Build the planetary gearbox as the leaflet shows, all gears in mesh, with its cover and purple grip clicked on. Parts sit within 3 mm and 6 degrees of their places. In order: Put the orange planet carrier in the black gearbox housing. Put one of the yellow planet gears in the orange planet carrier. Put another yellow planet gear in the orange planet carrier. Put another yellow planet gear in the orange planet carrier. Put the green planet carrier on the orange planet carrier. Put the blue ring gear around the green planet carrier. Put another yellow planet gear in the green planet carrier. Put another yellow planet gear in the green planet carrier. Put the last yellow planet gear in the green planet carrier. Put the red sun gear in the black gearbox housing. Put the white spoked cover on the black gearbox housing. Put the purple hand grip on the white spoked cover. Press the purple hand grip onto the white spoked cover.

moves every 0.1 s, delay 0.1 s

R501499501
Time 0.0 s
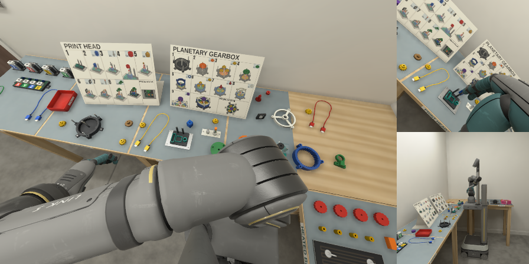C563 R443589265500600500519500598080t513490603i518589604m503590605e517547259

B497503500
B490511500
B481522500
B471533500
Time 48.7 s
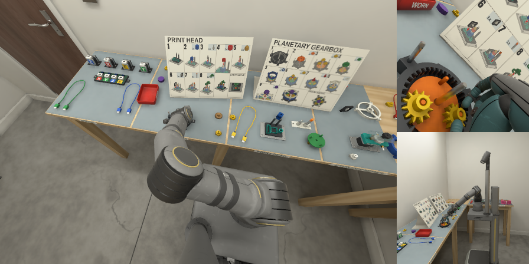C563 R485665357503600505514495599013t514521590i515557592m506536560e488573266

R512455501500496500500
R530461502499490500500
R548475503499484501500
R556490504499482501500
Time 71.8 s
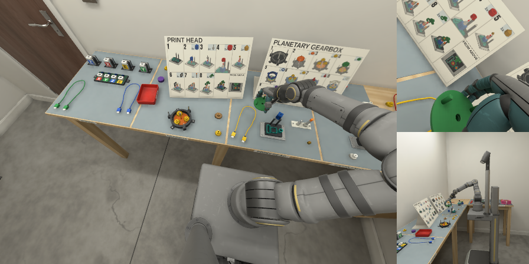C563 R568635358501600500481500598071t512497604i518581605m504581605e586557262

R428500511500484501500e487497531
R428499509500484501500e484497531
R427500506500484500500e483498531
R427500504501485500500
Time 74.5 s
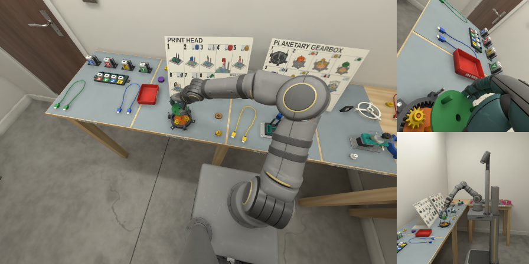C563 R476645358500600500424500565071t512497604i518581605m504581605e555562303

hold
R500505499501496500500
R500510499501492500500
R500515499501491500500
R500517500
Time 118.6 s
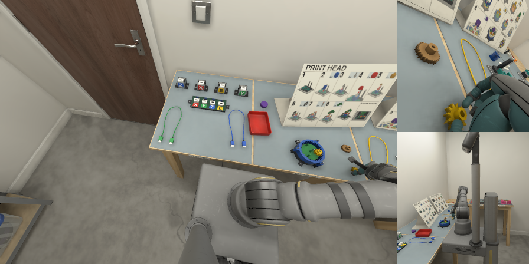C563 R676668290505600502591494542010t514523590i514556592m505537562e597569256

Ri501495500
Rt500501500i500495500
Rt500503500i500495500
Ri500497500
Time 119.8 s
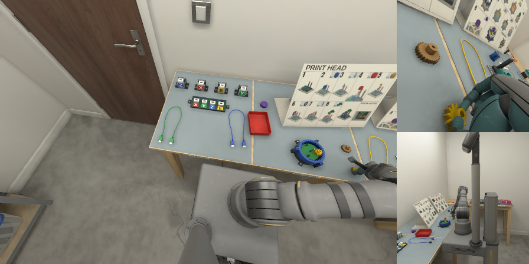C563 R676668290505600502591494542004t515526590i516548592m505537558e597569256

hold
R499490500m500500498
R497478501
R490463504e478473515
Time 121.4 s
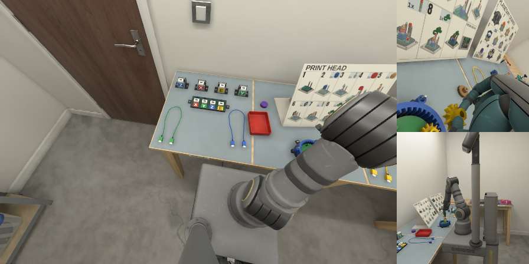C563 R635646311506600501594494535004t515526590i516548592m505538553e560546275

R469511519e483501511
R481510511e495501505
R491507506e500501502
Re500500501
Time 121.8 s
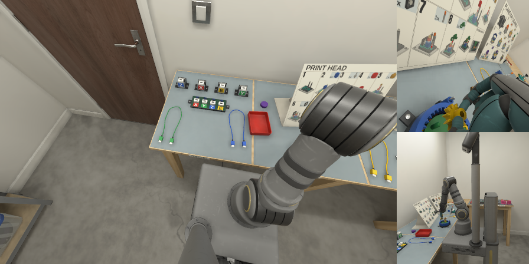C563 R626649317507600501594493533004t515526590i516548592m505538553e552546280

hold
hold
hold
R501509500499499500500
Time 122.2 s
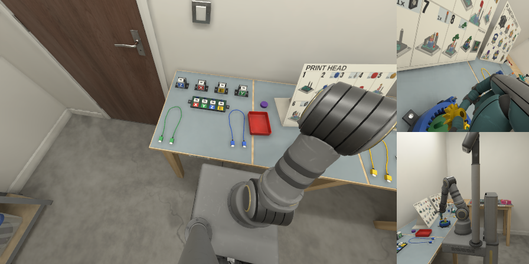C563 R625649317507600501594494533004t515526590i516548592m505538553e552546280

R502518499499498500500
R502524499499497500500
R501523500500498501500e526506499
R500520501500501501500e520506502
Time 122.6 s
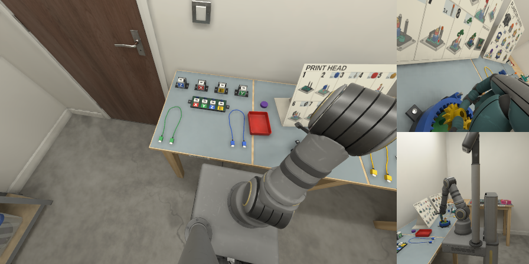C563 R626655317507600500593494535004t515526590i516548592m505538553e557547280

R499516501500504500500
R500511501
hold
R500502500
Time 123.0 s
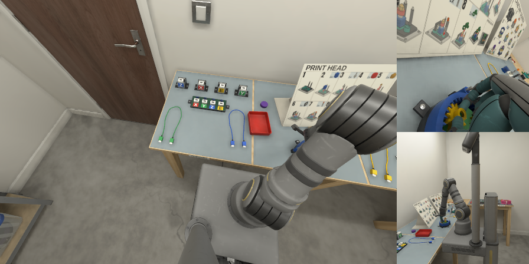C563 R625660317506600499594494533004t515526590i516548592m505538553e562549281

hold
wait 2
Rt500503499i500497499
Rt499500500i500499500
Rt500499500i500501500
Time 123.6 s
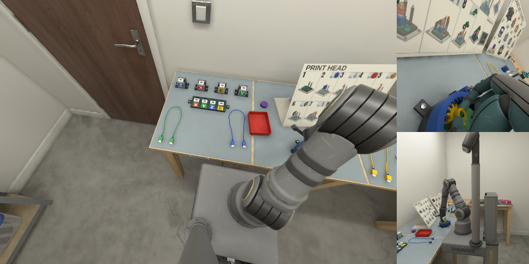C563 R625660317506600499594494532004t515526590i516548592m505538553e563549282

Rt500498500i500502500
Rt500497500i500503500
Rt500497500i500503500
Rt499496500i499506499m500499503
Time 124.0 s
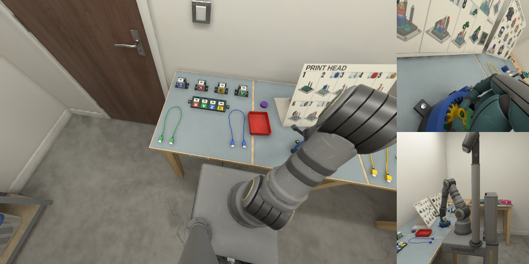C563 R625660317506600499594494532008t515524590i516550592m505538553e563549282

Rt500499500m500500505
Rm500500505
Rt500501500m500500505
R500494500m500499504
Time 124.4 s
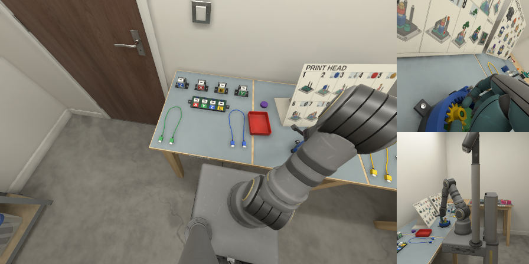C563 R625660317506600499594494532013t514521590i515556591m505538557e563549282

R500484500m500499504
R502474504
R505470511
R509469518
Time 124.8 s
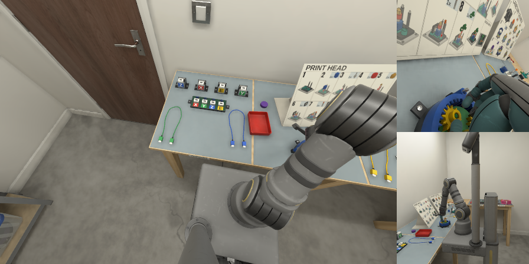C563 R625656317507600499594494532012t514522590i515556591m505536562e560548280

R511469523
R516464531
R519461536
R519463536
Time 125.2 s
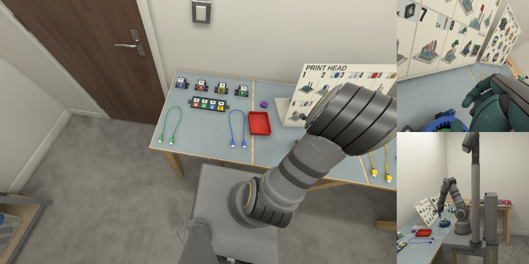C563 R629646323507600499594494532012t514522590i515556591m505536562e556546279

R515470532
R509481521
R505490511
hold
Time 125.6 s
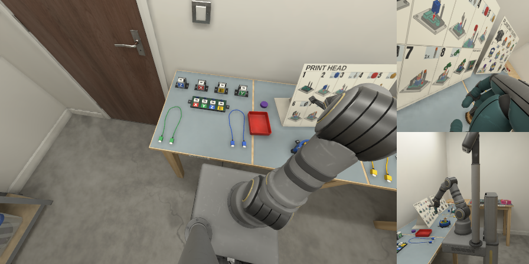C563 R634636334506600499594494532012t514522590i515556591m505536562e559547278

hold
R500500501
hold
B498497500
B492487501
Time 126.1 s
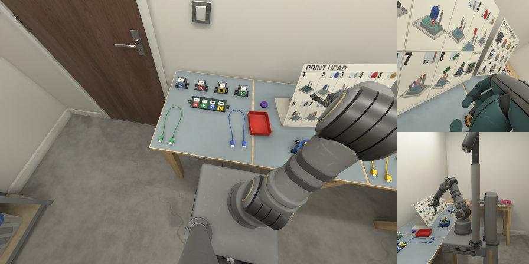C563 R634635335506600499594494532012t514522590i515556591m505536562e560547278

B483473502
B475460504
R503500497501500501500 B469452504
B468449505
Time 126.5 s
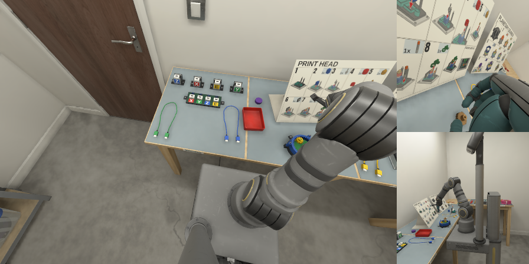C563 R635635334507600499594494532012t514522590i515556591m505536562e558547280

B470452504
B475460504
B483473502
B492487501
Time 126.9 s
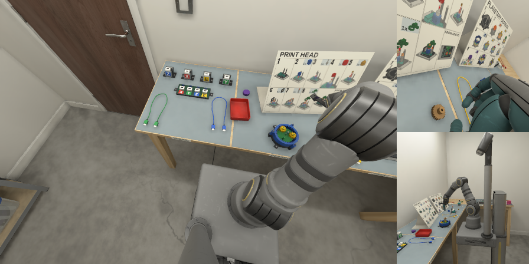C563 R634635335506600500594495532012t514522590i515556591m505536562e558547280

B498495500
B500493500
B500486500
B500479500
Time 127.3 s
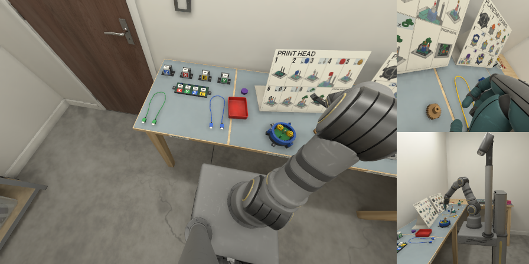C563 R635635334506600500594494532012t514522590i515556591m505536562e560547278

B500473500
B500466500
B500460499
B500455499
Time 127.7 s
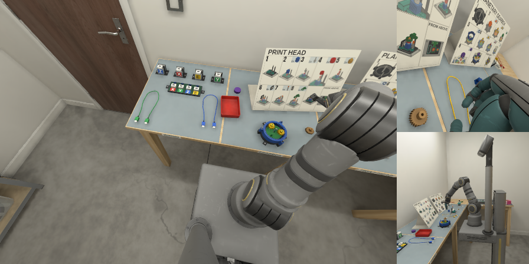C563 R634635334506600500594494532012t514522590i515556591m505536562e558547278

B500450499
B500445500
B500440499
B500436499
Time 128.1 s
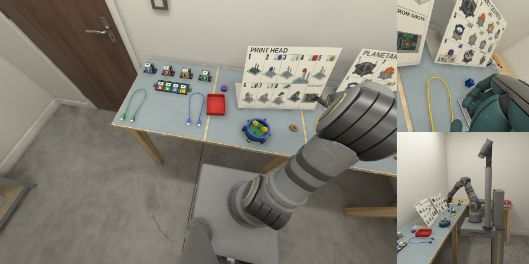C563 R634635334506600500594494532012t514522590i515556591m505536562e557547279

B500433499
B500429500
B500426499
B500423499
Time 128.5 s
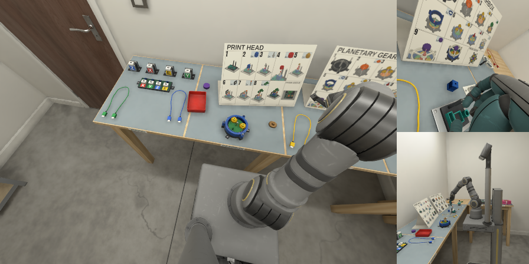C563 R634635334506600500594494532012t514522590i515556591m505536562e556547279

B500422499
B500420499
B500419499
B500418499
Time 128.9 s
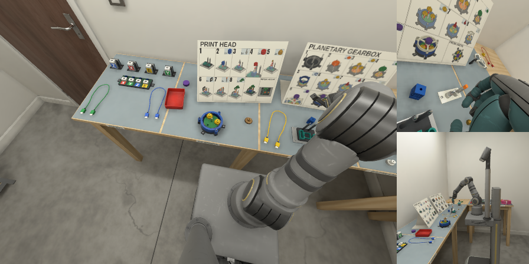C563 R634635334506600500594494532012t514522590i515556591m505536562e556547279

B500418499
B500419499
B500420499
B500422499
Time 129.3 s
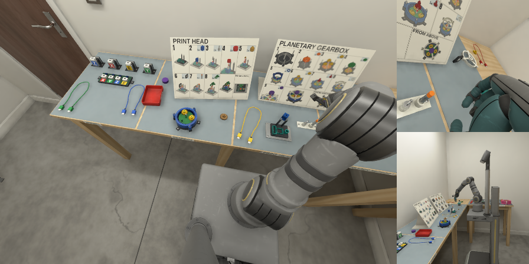C563 R634635335506600500594494532012t514522590i515556591m505536562e556547279

B500424499
B500427499
B500430499
B500433500
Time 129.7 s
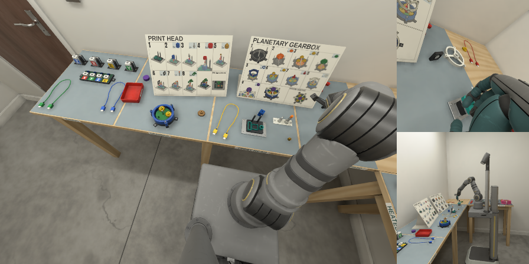C563 R634635335506600500594494532012t514522590i515556591m505536562e556547279

B500437500
B500441499
B500446499
B500450499
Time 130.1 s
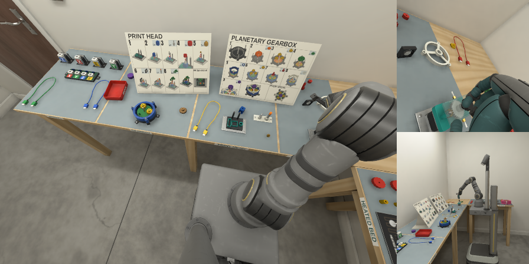C563 R634635335506600500594494532012t514522590i515556591m505536562e557547279

B500456500
B500462500
B500468500
B500474499
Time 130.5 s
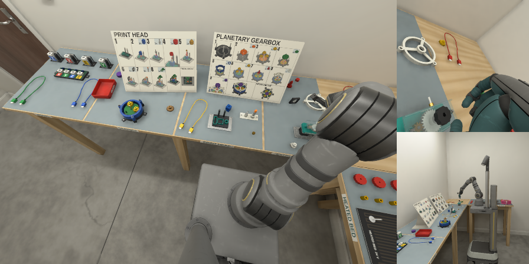C563 R634635335506600500594494532012t514522590i515556591m505536562e558547279

B500480499
B500486500
B500492500
B503494500
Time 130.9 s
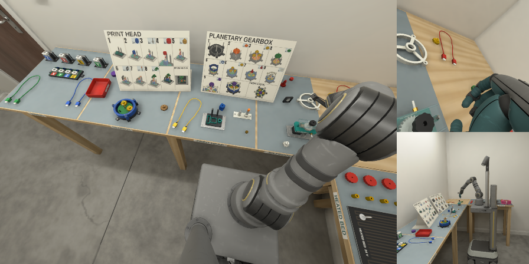C563 R634635335506600500594494532012t514522590i515556591m505536562e559547278

B511488500
B521476501
B531465501
B538457501
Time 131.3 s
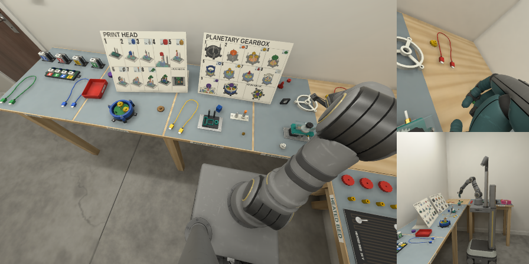C563 R635634335506600500594494532012t514522590i515556591m505536562e559547278

B541453500
B540454500
B536459500
B528468501
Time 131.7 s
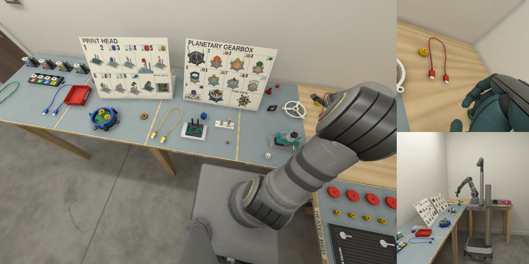C563 R634635334506600500594495532012t514522590i515556591m505536562e557547277

B518479501
hold
hold
hold
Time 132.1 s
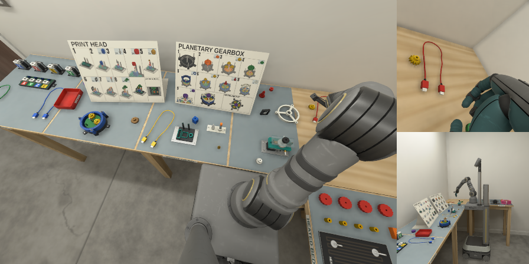C563 R634635334506600500594495532012t514522590i515556591m505536562e559547278

hold
hold
hold
hold
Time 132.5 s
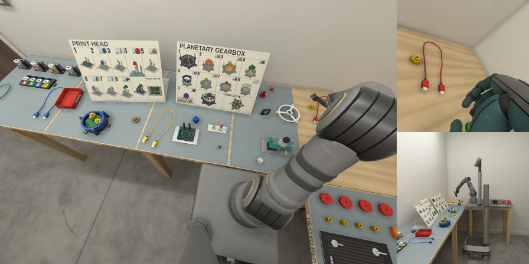C563 R634635335506600500594494532012t514522590i515556591m505536562e560547278

R505503510500497500500t500498500i500502500
R511508521500494500500
R520515536500489500500
R526520546500486500500
R530524554501484500500
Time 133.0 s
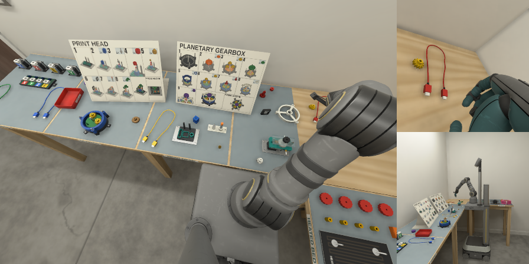C563 R637637340506600500593495537014t514520590i515558591m505536562e563549282

R532525557501483501500
R532526559502483501500
R532525559502483501500
R531526557502483500500
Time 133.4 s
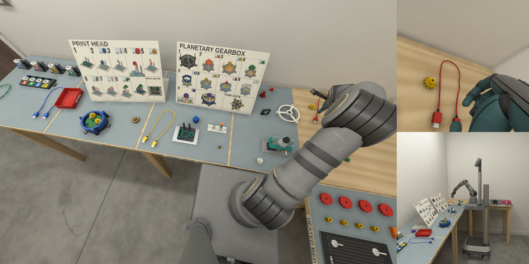C563 R646645357505600501584496553015t514520590i515558591m505536562e577561289

R529527553501484500500
R524528541501487500500
R517527528501492500500
R510519514
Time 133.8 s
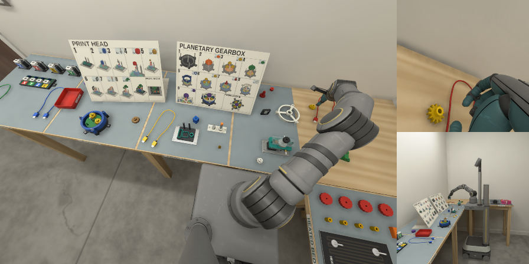C563 R655653375503600502574496567015t514520590i515558591m505536562e590583295

R504511507501498499500
hold
hold
R500499500
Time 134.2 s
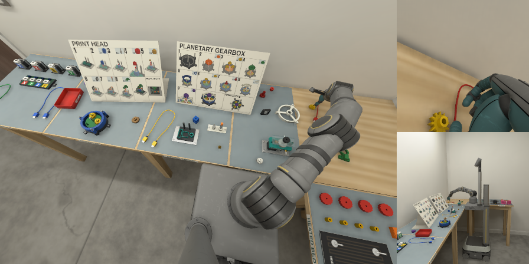C563 R658658378504600503571495570015t514520590i515558591m505536562e592592297

hold
R501502500
R501509500
R501516500
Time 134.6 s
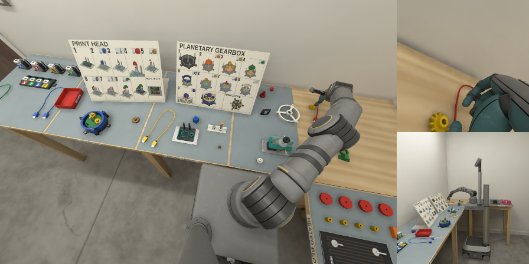C563 R658659378504600503571495570015t514520590i515558591m505536562e592592297

R501521500
R501522501
R501521501
R501517501501500500500
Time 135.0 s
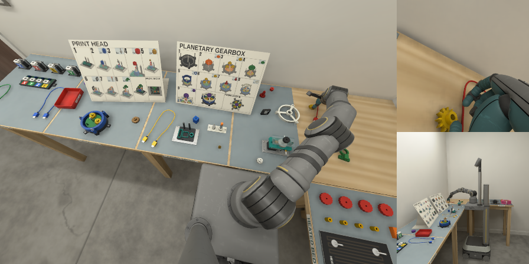C563 R658665378504600503571495570015t514520590i515558591m505536562e592596298

hold
R500504500
hold
hold
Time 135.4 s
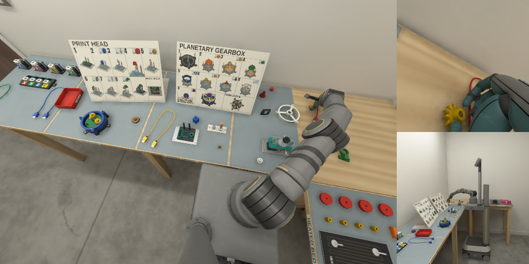C563 R658668379504600504571494570015t514520590i515558591m505536562e592599299

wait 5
Rt500505500i500495500
hold
hold
Ri500495500
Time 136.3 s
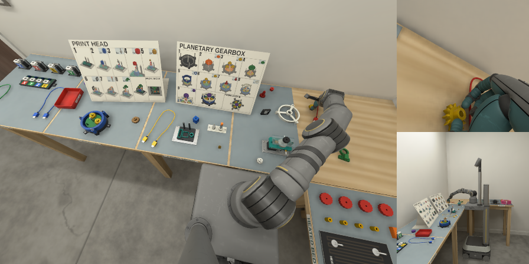C563 R658668379504600504571494570009t514524590i515554591m505536562e592599299

Rt500502500
Ri500495500
Rt500503500i500495500
Rt500500499i500499499
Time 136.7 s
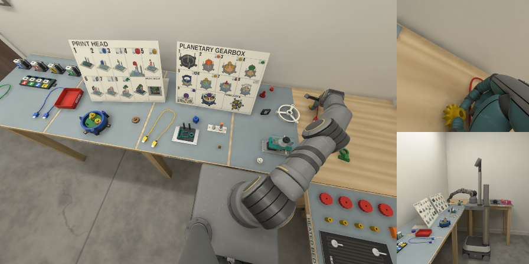C563 R658668379504600504571494570005t514525591i515550592m505536562e592599299

Rt501502498i501497498m500500498
Rt501505497i501495496m500500497
Ri501496498
Rt501506498i501495498m500500497
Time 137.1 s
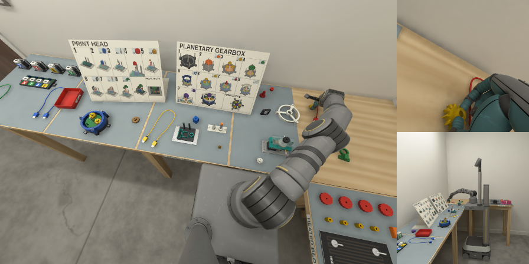C563 R658668379504600504571494570004t515526590i515549591m505537560e592599299

Rm500500497
Ri501494498
Rt500506498m500500497
hold
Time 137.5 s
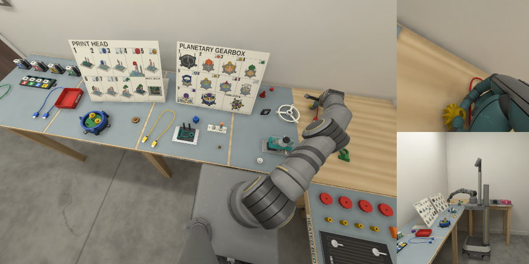C563 R658668379504600504571494570004t515526590i516549591m506537557e592599299

R499498500
R498490499m500500498
R495479499
R485465498
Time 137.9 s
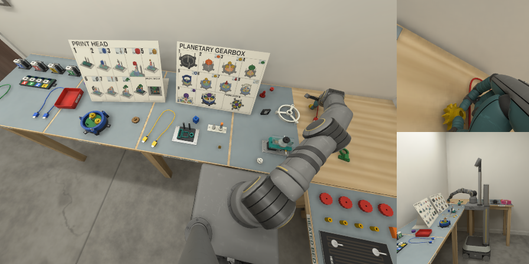C563 R658667378504600504571494570004t515526590i516549592m506537555e592598299

R473457497m500501499
R459454495
R451457493e473437489
R445461493e468441488
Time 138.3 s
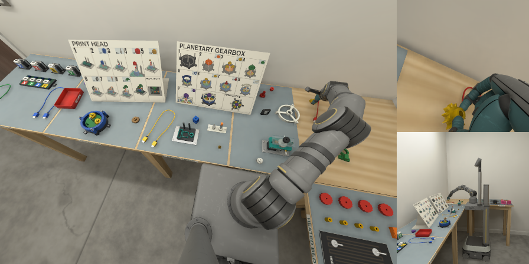C563 R649654378504600505571494570004t515526590i516549592m506538553e589583297

R443464493e464448489
R440466494e461453489
R439468494e459459488
R438470494499500501500e459464487
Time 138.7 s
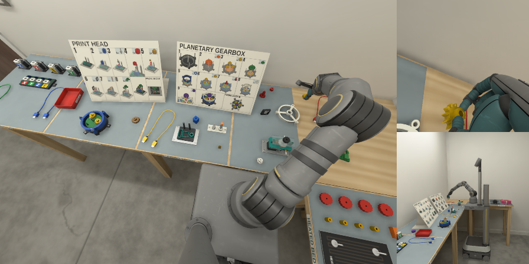C563 R631643375504600505571494570004t515526590i516549592m506538553e578565293

R439471494
R439471494
R441472494
R449476495
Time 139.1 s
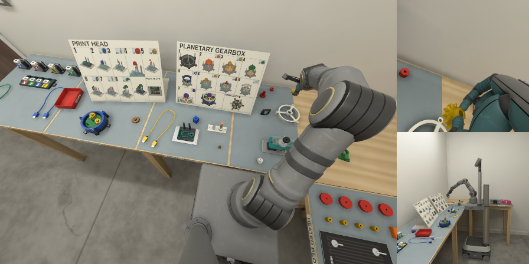C563 R612633373504600504571494570004t515526590i516549592m506538553e564554289

R460481496
R475489498
hold
hold
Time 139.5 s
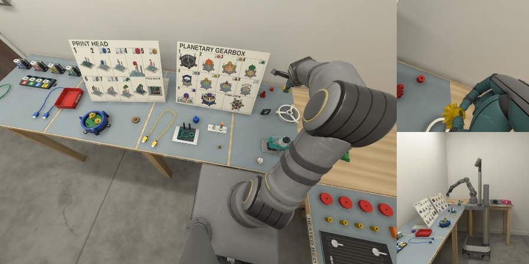C563 R599627372504600504571494570004t515526590i516549592m506538553e556548284

hold
hold
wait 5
B499502500
B497509500
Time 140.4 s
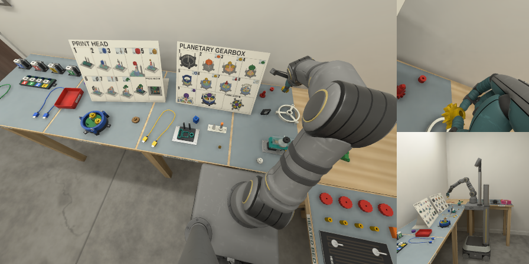C563 R599627372504600504571495570004t515526590i516549592m506538553e556548283

B494519500
B491530501
B488539501
R499499500 B486548501
